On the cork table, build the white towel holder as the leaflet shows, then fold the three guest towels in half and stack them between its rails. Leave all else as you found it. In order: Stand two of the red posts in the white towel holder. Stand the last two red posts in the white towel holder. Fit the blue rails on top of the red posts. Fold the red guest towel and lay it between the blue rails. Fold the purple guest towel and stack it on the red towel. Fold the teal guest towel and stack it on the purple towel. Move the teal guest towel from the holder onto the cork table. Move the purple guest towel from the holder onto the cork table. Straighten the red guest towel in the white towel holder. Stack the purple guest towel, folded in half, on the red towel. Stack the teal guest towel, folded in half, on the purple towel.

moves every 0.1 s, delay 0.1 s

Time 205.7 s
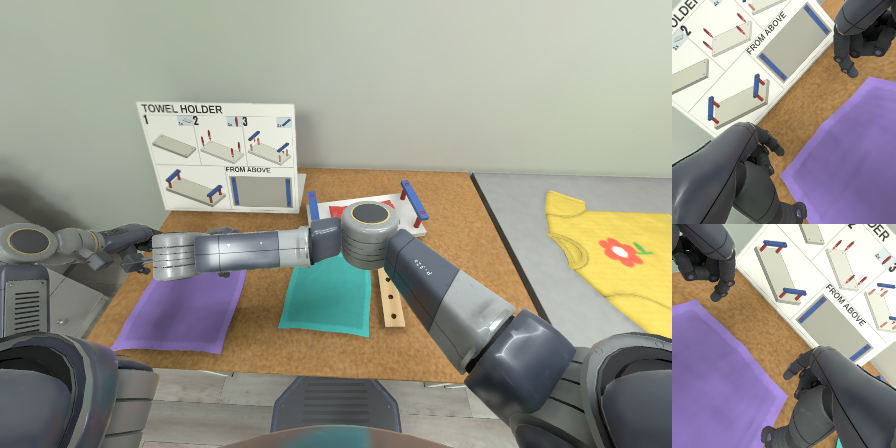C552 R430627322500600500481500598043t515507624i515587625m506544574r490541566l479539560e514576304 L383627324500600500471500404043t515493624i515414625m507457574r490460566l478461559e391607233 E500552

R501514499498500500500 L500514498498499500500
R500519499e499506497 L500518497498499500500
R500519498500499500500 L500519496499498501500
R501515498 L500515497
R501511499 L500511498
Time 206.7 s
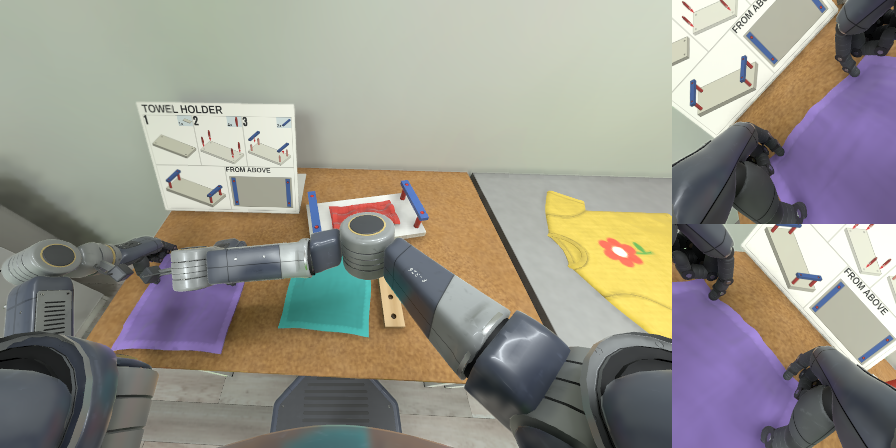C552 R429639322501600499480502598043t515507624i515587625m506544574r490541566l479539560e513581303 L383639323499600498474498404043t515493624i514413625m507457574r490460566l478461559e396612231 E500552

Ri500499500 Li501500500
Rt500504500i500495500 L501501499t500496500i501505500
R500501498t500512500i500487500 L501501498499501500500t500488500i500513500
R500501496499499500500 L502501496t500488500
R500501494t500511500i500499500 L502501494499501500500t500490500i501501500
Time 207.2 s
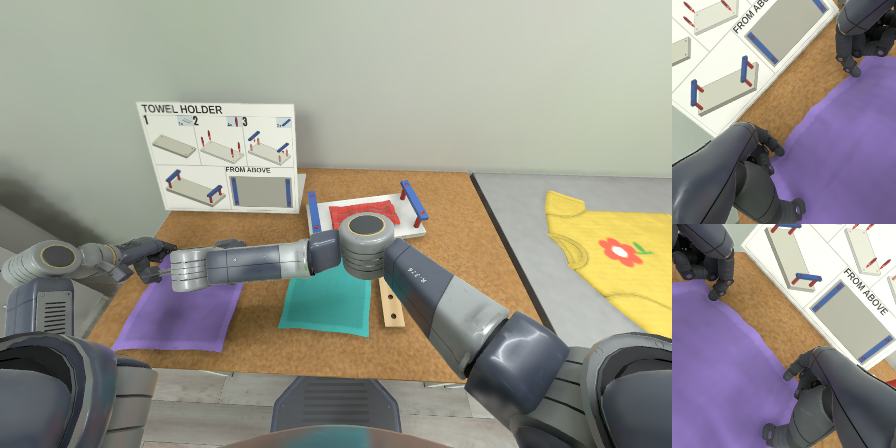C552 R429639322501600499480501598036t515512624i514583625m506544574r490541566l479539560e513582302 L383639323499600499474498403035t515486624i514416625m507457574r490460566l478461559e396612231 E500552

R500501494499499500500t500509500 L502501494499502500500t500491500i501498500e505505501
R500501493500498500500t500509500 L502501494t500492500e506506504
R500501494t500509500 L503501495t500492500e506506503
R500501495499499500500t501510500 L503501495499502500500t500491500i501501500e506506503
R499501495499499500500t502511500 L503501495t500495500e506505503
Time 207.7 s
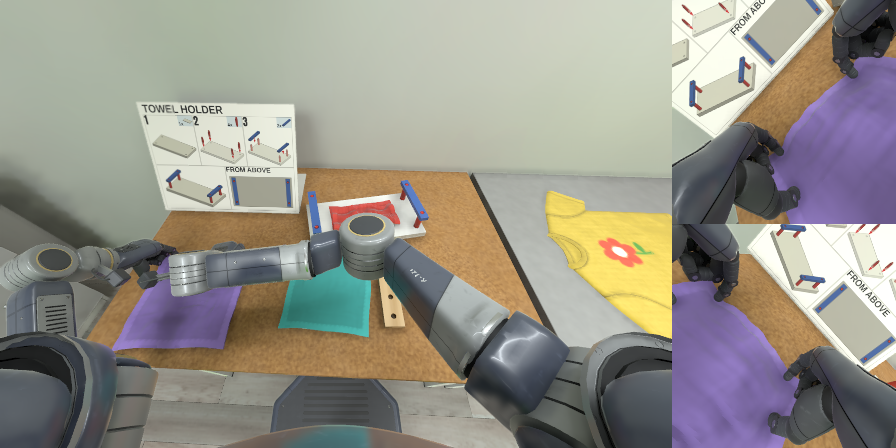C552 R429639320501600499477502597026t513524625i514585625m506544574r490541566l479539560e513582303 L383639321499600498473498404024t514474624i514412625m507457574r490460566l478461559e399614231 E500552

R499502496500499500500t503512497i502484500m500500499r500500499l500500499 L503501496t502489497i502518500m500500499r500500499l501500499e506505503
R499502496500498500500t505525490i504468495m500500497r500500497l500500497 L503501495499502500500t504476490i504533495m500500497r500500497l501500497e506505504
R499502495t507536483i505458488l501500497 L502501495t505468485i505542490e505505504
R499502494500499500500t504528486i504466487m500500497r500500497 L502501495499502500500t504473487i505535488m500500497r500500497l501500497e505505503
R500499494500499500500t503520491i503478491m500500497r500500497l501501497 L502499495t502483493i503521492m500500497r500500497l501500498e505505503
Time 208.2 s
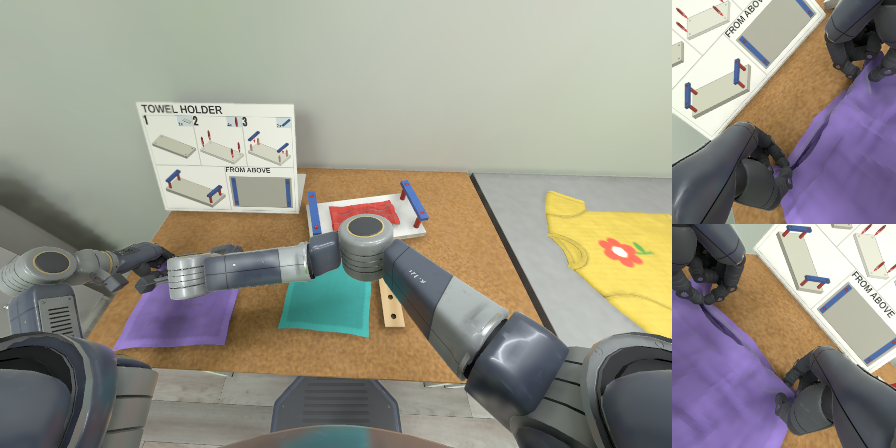C552 R428640318501600498475502597000t516546618i517561622m506544571r491541563l479539557e513582302 L384640319499600498470498405000t517451617i517438622m507457571r490460563l479461557e402617232 E500552

R500499494500498500500t503520491i504477491m500500497 L502499494500501500500t501483492i502522491m500500497l500500498e505504503
R500499495t503521490i504475490m500500497r499500497l500500498 L502499495500501500500t500482491i500524490m500500497r500500497l500500498e506504503
R499500496t501521489i499475488m500500497r499500497l500500498 L501500496t501481490i502526489m500500497l500500498e505504504
R500501497500499500500t502522488i499473487m500500497l500500498 L501500497500501500500t501480489i502526488m500500497r499500497l500499498e502502503
Rt505523488i505471487m500500497r500501497l500501498 Lm500500497
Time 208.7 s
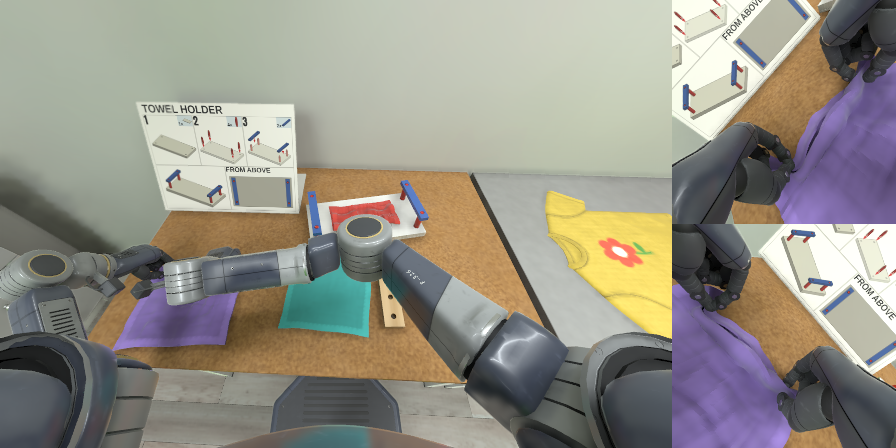C552 R427639316501600498473502596000t514549619i516562624m507544566r490540559l479540554e513582302 L384639317499600498468498405000t515445617i522445622m507457566r491460559l479461553e406620234 E500552

L501499499t505484492m500500497r500499498l500499499
Ri505472487m500501498l500501499 Lt507485493i501516492m500499497l500499499
Rt505521489i505473488r500501499l500501499 Lt508487495i501514494r500499499
Rt504516493i504478491 Lt507491497i500509497r500499499l500499499
R501500500t503512495i502482493r500501499l500501499 Lt507495499i499505498l500499499e501501503
R501499500t503509497i502485495r500501499 L500498500t508495499i500504499r500499499
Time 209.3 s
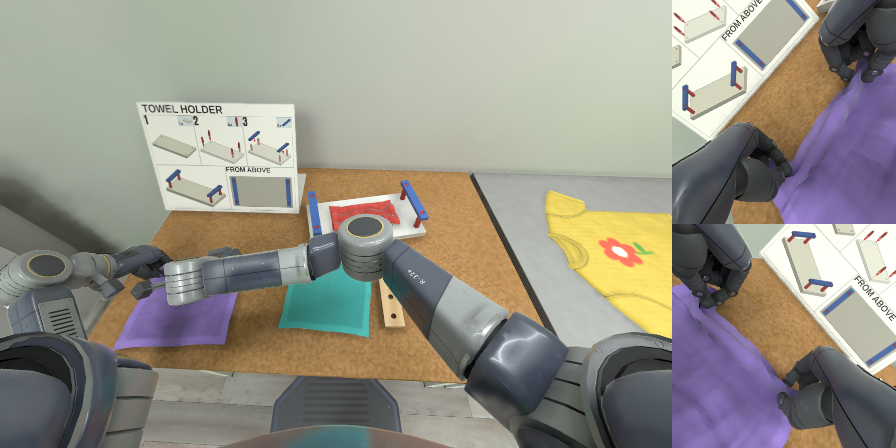C552 R427639316501600498473502596000t514549620i517563624m507545563r490542557l478541551e513582302 L384639317499600498467498405000t509445618i518447621m506454564r490459557l478459551e406620234 E500552

Rt502507498i501487496 Lt507496500i499502499r499499499e503503506
Rt502506498i501488496 Lt507497500i499502499r499499499
Rt502505498i501489496 Lt508497500i500502499e505503506
R501497500i501490497 L501496499t508497500
R501489499501500501500t502504499 L502489499501500500500t508498500i500502499e502502507
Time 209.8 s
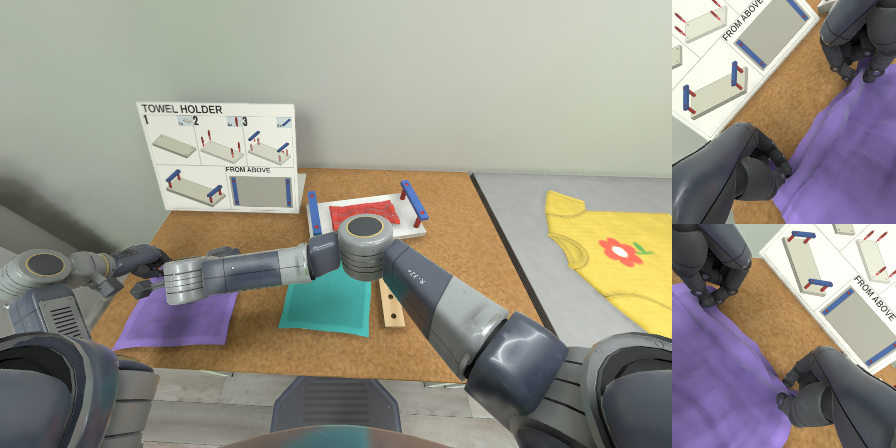C552 R427639316501600498473502596000t514549621i516563625m507545563r490543556l478542551e513582302 L384639317499600498467498405000t508446619i517445622m506454564r490457556l478458551e408622236 E500552

R501480499502500501500i501491497 L501481498502500499500i499501500
R501477499 L501479498t507498501
R501481499 L500481499501500500500t507499501
R501490498 L501489500t507508505i499497502m500502510r500502510l501503509
Lt507506504i499498502
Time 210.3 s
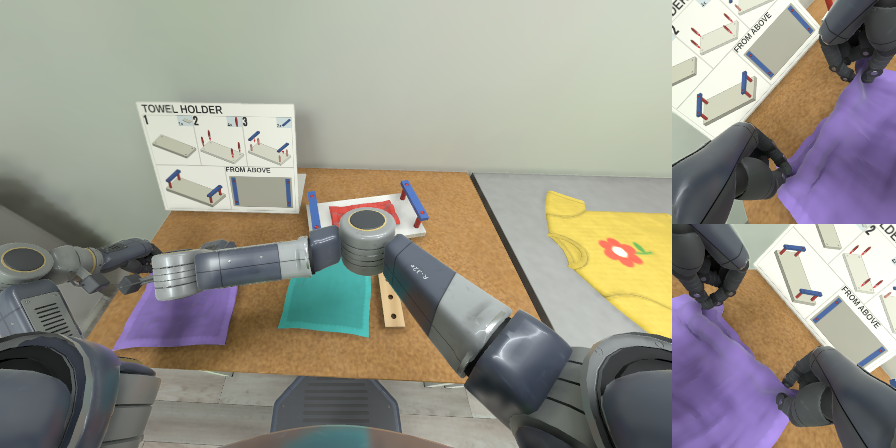C552 R427631316500600500473500596000t514549622i516563625m507545563r490543556l478542551e513579303 L384631317500600500467500405000t508447620i517445623m506454564r490457556l478458551e406621238 E500552

Rt502504499 Lt507509504i499499502
Li500503500
R501501501500501500500 L500500500500499500500t502512500i499498500
R503508505500503500500e500499500 L499501504500497500500t501516500i499489500
R505514508500504500500 L498502509500496500500t500525500i499480500
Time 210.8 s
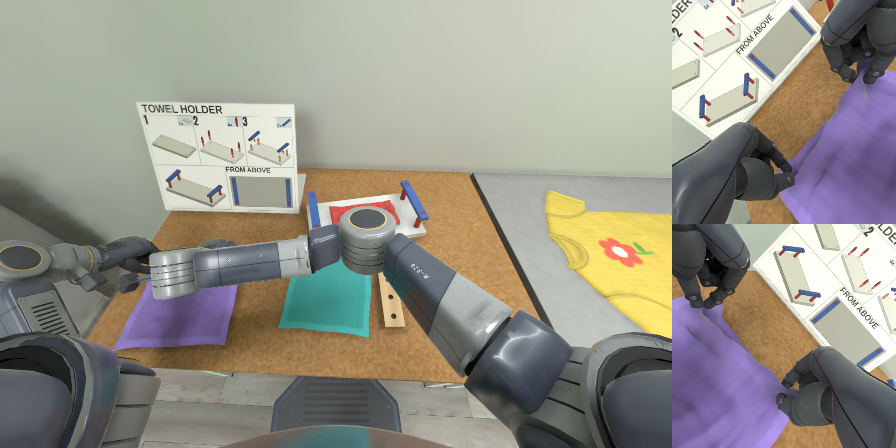C552 R427630316500600500473500596000t514548622i516563625m507545563r490543556l478542551e513579303 L384630317500600500468500405000t515458625i516443625m506456574r490459566l479461559e405620239 E500552

R505515510501504500500 L497503510500496500500t500528500i499475500
R505514509501504500500 L497502508500496501500t500521500i500481500
R503508504 L499500504
hold
L501499499
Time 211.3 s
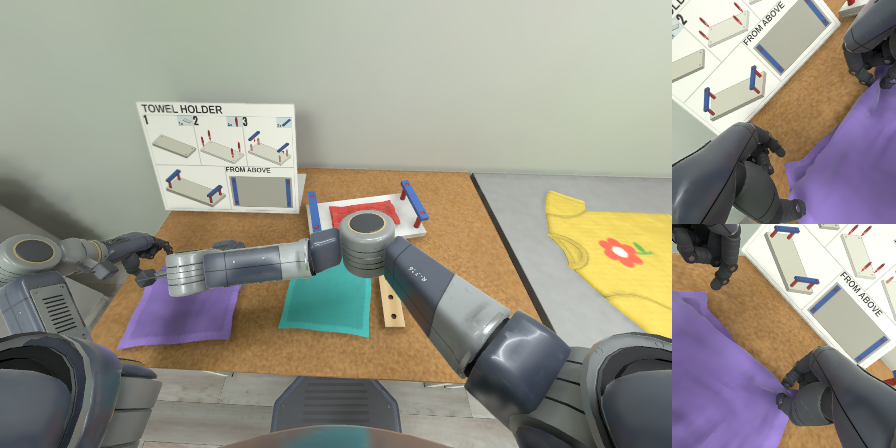C552 R429637320501600500480500598000t514548622i516563625m507545563r490543556l478542551e513581303 L383631322500600500474500403041t515491625i515415626m506456574r490459566l479461559e405620240 E500552

hold
hold
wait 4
L501504497499500500500t500495500i500504500
L501508495497500500500t500499500i500501500
L501510494t500491499i500509499m500500499r500500499l500500499
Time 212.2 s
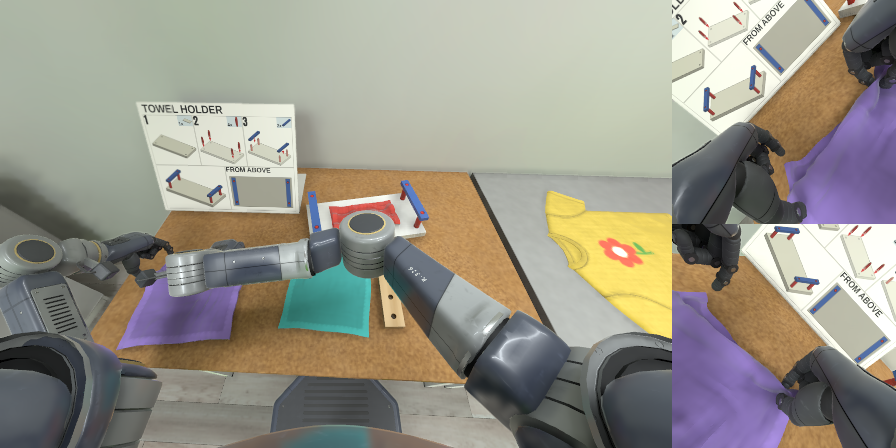C552 R429637320501600500480500598000t514548622i516563625m507545563r490543556l478542551e513581303 L383632321500600499474499403041t515492625i515415626m506456574r490459566l479461559e405620240 E500552

L501510495t500499500i500502500m500501500r500500501l500499500
L500509496t500497500i500505500
L500507498t500497500i500503500m500500501l500500501
L501507499
L501507499t500498500i500503500
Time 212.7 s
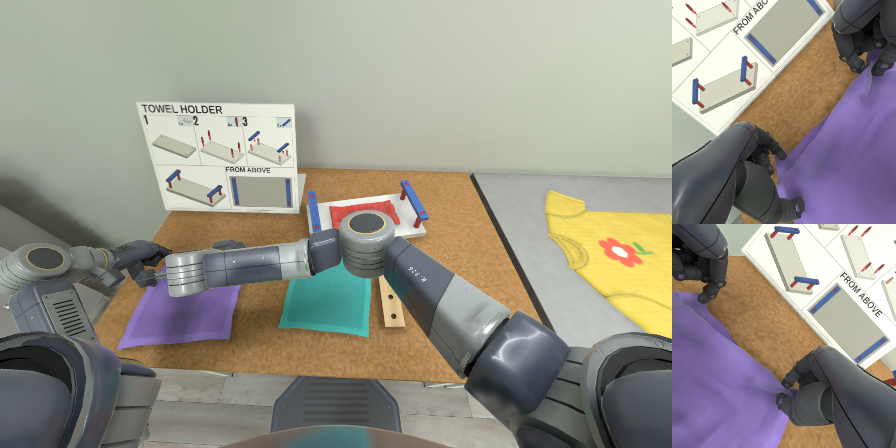C552 R429637320501600500480500598000t514548622i516563625m507545563r490543556l478542551e513581303 L383638319500600497474497403032t515486625i515422626m506457574r490459566l478461560e408622239 E500552

Lt501485497i501516497m500500498r500500498l501500498
Lt502482497i502519497m500500497r500500497
Lt501486498i502517497m500500497l501499497
Lt500496500i501507499m500500497r500500497
Lt499501501m500500497r500500497l501500497
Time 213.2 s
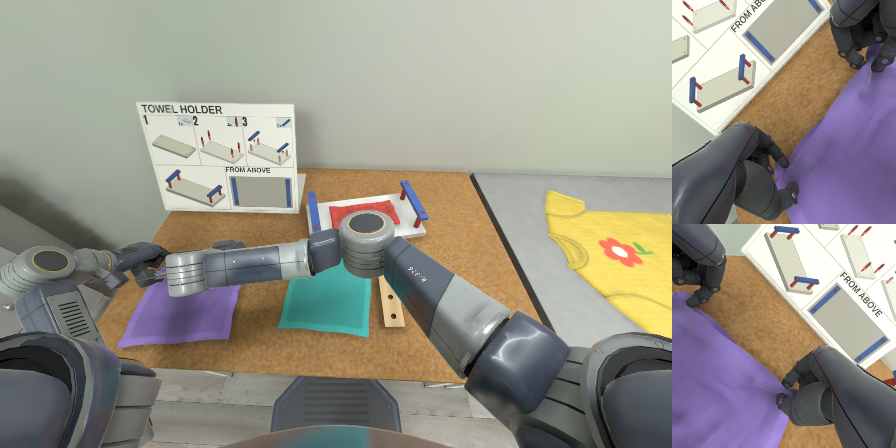C552 R429637320501600500480500598000t514548622i516563625m507545563r490543556l478542551e513581303 L383639320500600498474498403007t516469622i516438623m506456572r490459564l479461558e409623239 E500552

Lt499503501i499499501m500500497r500500497l500500498
L501500497t500493498i500508498m500500497r500500497l500500498
L502501495500502501500t502479493i503520493m500500497l500499498
L503501494500503501500t503470487i505529486m500500497r500499498
L504500493500503500500t503474488i505526487r500499498l500499498
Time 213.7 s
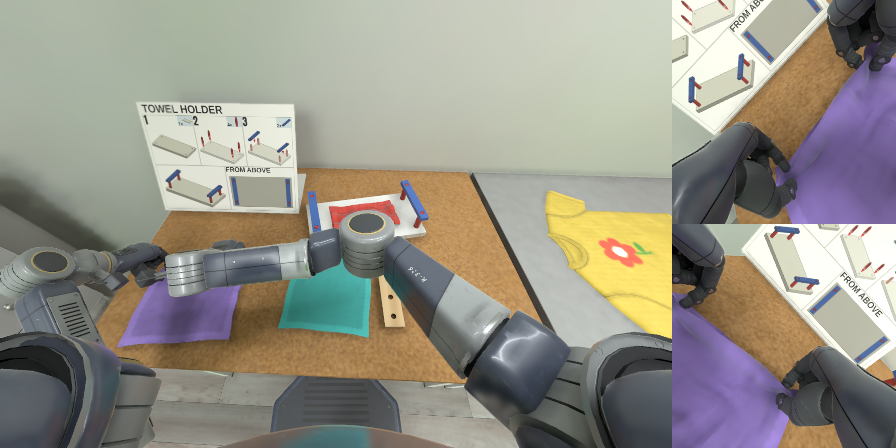C552 R429637320501600500480500598000t514548622i516563625m507545563r490543556l478542551e513581303 L383640319499600497473497404000t516463621i517444622m507456567r490460560l479460554e409623239 E500552

L504500493499503500500t503475488i504526486m500499498r500499498l500499498
L504500493499504500500t503475488i505527486m500499498r500499498
L503501494t503474487i505528485r500499498l500499499
L502501496t504473487i506529485
Lt503475488i505527486r500499499
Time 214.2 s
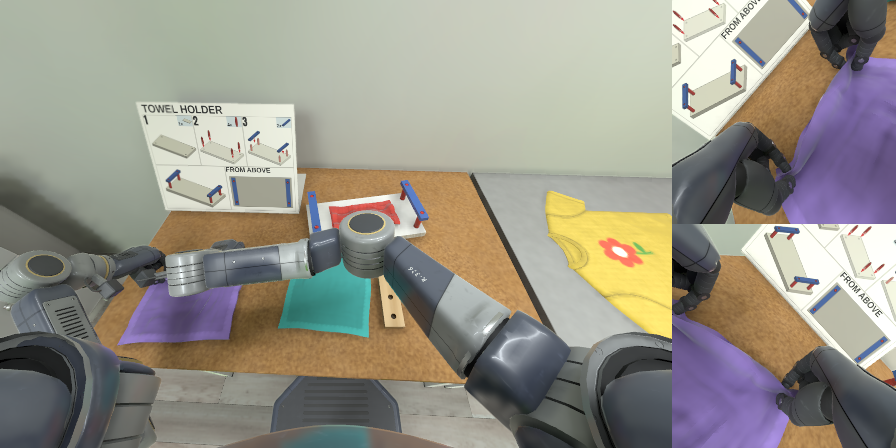C552 R429637320501600500480500598000t514548622i516563625m507545563r490543556l478542551e513581303 L384639316499600497468497405000t516461621i517445623m507455563r490458557l478458552e410623238 E500552

Lt503477490i505525488
Lt502480492i504522490
Lt502485495i503518493m500500499
L501501498t502487496i503515495
L501501498t501488496i502514495
L501501498t501489496i502513495
Lt500489497i501512496
Lt501490497i502511496
L501500499
R498495496500497500500 L501493504501500499500t501490497i502511496
